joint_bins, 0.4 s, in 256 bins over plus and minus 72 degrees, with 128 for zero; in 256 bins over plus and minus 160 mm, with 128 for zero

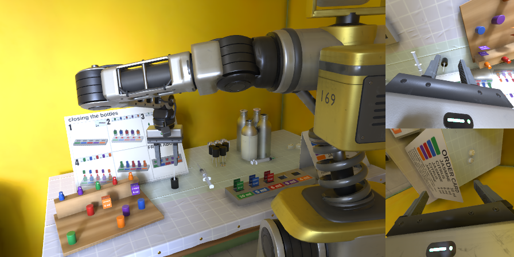R joints 36 57 -33 114 58 -87 -62, 467 -290 981, 37 7 -93, 91 17 37, 110. L joints 56 77 -77 110 -104 73 23, 362 370 887, 0 0 -100, 18 98 0, 45. Torso joints 473. Base. Camera -532 367 1293, 94 -9 -31, -11 -99 -4

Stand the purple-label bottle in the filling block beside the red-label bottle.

128 128 128 128 128 128 128 255 123 136 130 105 139 119 125 103 128 128 128 128
